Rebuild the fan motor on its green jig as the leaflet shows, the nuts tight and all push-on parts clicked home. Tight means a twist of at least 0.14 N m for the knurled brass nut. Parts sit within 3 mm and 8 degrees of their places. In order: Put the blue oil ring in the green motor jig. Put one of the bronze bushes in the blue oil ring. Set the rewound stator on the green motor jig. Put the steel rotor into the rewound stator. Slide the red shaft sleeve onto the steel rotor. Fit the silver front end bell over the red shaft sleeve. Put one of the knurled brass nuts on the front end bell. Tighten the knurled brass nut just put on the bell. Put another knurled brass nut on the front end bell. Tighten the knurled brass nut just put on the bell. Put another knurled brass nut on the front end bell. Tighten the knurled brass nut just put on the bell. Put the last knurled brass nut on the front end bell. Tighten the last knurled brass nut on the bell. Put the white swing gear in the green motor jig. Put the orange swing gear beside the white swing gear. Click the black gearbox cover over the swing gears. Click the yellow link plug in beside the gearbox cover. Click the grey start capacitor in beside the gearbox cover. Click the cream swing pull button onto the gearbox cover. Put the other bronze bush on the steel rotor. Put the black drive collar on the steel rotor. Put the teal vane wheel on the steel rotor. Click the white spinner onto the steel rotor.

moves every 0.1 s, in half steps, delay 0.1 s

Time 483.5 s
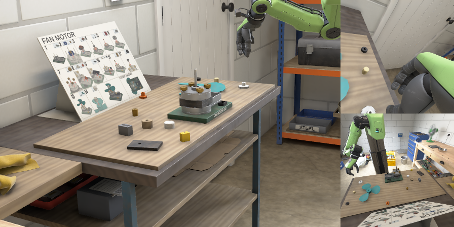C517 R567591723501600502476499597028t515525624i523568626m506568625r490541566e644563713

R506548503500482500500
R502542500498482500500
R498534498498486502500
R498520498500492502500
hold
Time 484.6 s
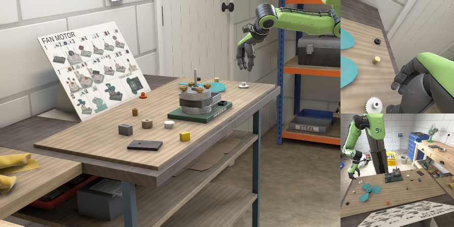C517 R567603724500600501459499591028t515525624i523568626m506568625r490541566e651562712

R488544488500470500500
R490550488500468500500
R493548493500474500500
R496538497500484500500
R498524498498494502500
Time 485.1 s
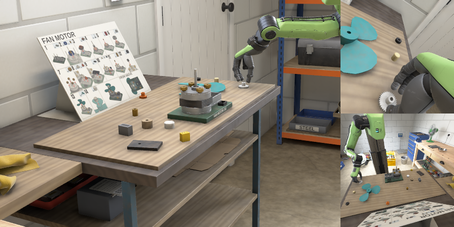C517 R565615722501600500439500579028t515525624i523568626m506568625r490541566e654564708

hold
R500500500500500500500
R500498500
hold
Rt500505500i500494500m500495500
hold
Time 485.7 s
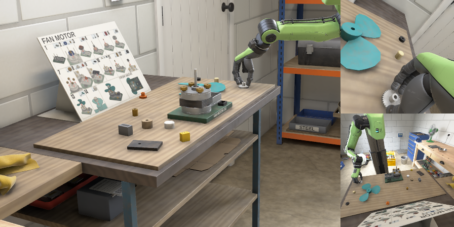C517 R565616722500600500439500579028t515525624i523568626m506568625r490541566e655564708

Ri500494500m500495500
Rt500504500i500494500m500495500
Rt499504500i500494500m500495500
Ri500494500m500495500
Rt500504500i500493499m500495500
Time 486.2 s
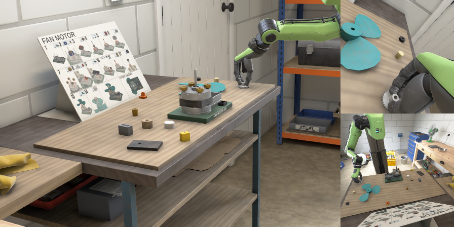C517 R565616722500600500439500579011t515532624i524557626m506559625r490541566e655564708

Rt500504500i500493499m500495500
Rt501500500i500499499m500495500
Rt501504499i499497499m500499499
Rt501511496i498496498m500497497r500500498
Rt501513496i499494498r500500497
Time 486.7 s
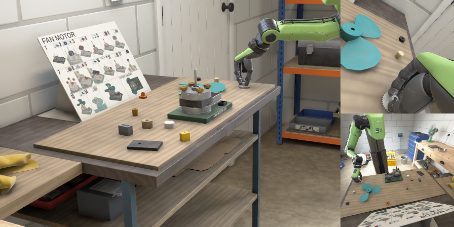C517 R565616722500600500439500579006t515533624i524554626m506556625r490541566e655564708

Rt501511497m500496498
Ri499494498m500495498r500500497
Rt500509497r500500497
hold
Rt500510497r500500497
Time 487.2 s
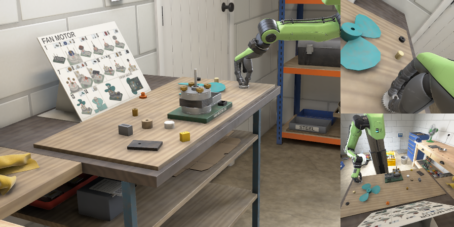C517 R565616722500600500439500579005t515535624i524553626m506556625r490541561e655564708

R500488500500502500500
R500464500502508500500
R496440499502516500500r500501498
R490426498502522500500
R482418497502526500500
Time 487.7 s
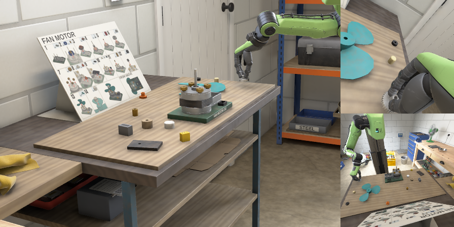C517 R564607722500600501445499584005t515535624i524553626m506556625r490541558e653563710

R476414498502526500500t501512497i498494498m500494498r500501499
R474420498500522500500t501513496i498493497m500494497
R478432499500516500500t501514496i498492497m499493497r500501499
R482446499500512500500
R488458502500508498500t501511496i498494498m499494497
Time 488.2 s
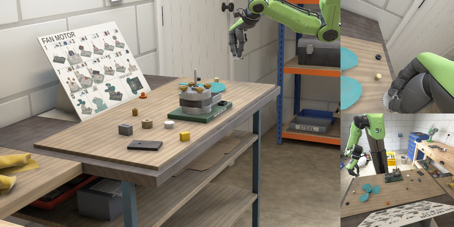C517 R559587721499600502462498593004t515535624i524553625m506556625r490543556e638566711

R490470500500504500500t501509497i498495498m500495498
R496486499500502500500
hold
hold
hold
hold
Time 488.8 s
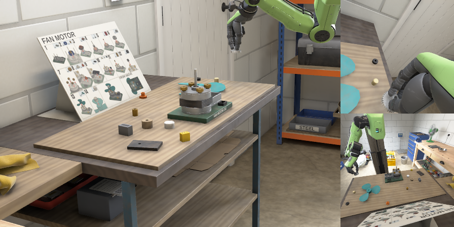C517 R557582721500600502465498594005t515535624i524553626m506556625r490543556e631566711

hold
hold
R500500502
hold
R500500500
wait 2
B499500506
B497500518
B495500532
R498500498 B493500544
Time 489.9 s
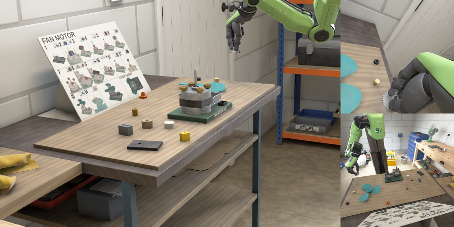C517 R555582719500600502462498593005t515535624i524553626m506556625r490543556e628566711

B492500555
B490499565
B489499572
B488499575
R500498498 B488499578
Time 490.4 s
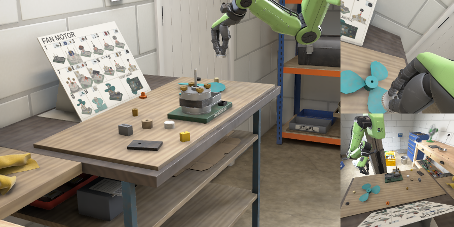C517 R539582697499600502443498582005t515535624i524553626m506556625r490543556e612566705

B487499579
B488499575
B489499571
B490499564
B491499555
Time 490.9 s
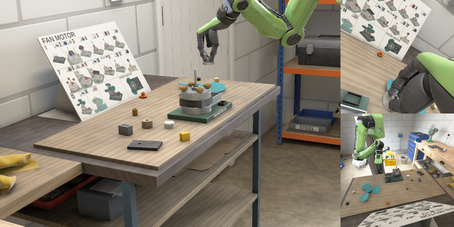C517 R527582666499600502422498563005t515535624i524553626m506556625r490543556e595566694

B493500544
B495500532
R500500502 B497500520
hold
R502502502
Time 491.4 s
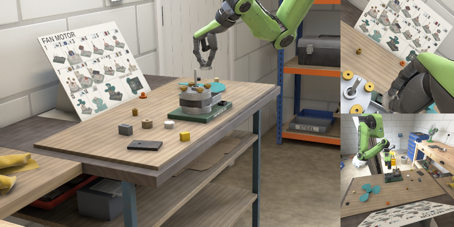C517 R525582652499600502415498553005t515535624i524553626m506556625r490543556e590566689

hold
R500500500
hold
hold
R503528505500496500500
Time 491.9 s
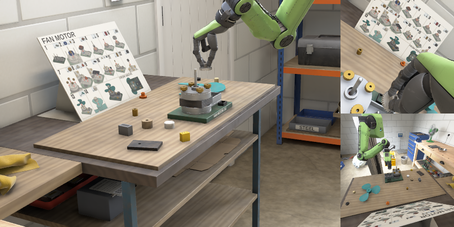C517 R525582652498600502415498553005t515535624i524553626m506556625r490543556e590566689

R507554507500492498500
R507564507498488498500
R504560503498486500500t501510497i498493498m500494497
R500548500498488500500t501511497
R500532498498492500500t501513496i498492497m500493497
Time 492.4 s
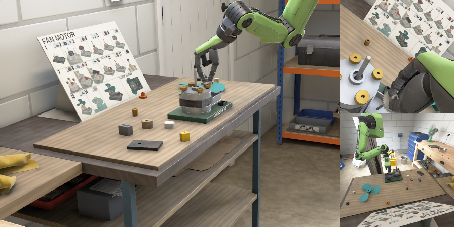C517 R526597653500600501410499544005t515535624i524553626m506556625r490543556e599567694

R500516498t501511496i498493497m500494497
hold
Rt501512496
Ri498494498
hold
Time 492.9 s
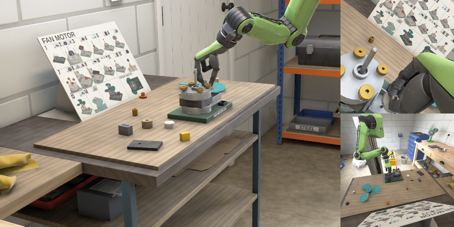C517 R526599653500600500410500543005t515534624i524553626m506555625r490543556e600567694

hold
hold
R500498498
hold
hold
hold
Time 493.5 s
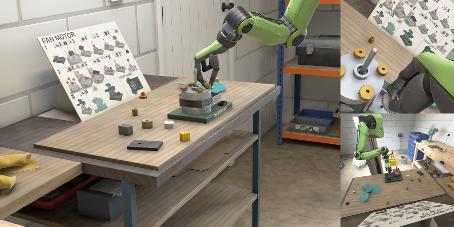C517 R526598653500600500410500543005t515534624i524553626m506555625r490543556e600567694

R498500500
R496502501500502500500
hold
hold
R500502500
R500504500
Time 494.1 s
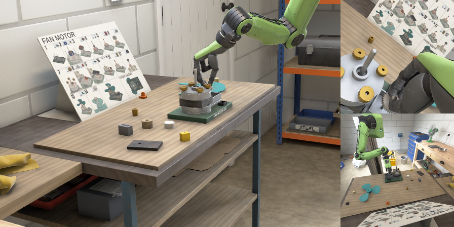C517 R526599653500600500410500544005t515534624i524553626m506555625r490543556e600567694

R500506500500498500500
R502506498
R502506498500498500500
R500506500500498500500
R500506500500498500500
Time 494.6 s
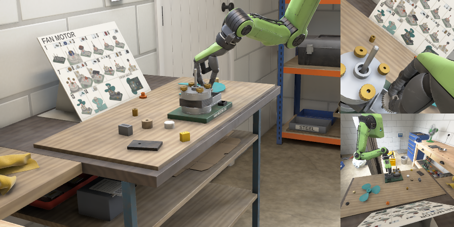C517 R526600653500600500409500542005t515534624i524553626m506556625r490543556e601567694

R500506498500498500500
R500504498500498500500
hold
hold
R502506500500498500500
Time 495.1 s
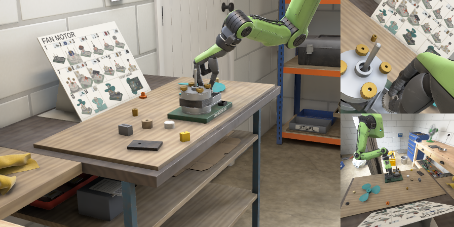C517 R526601653500600500409500541005t515535624i524553626m506556625r490543556e601567694

R502514500500494500500
R500520500500492500500
R500522500500492500500
R502518498500494500500
R500512498500494500500
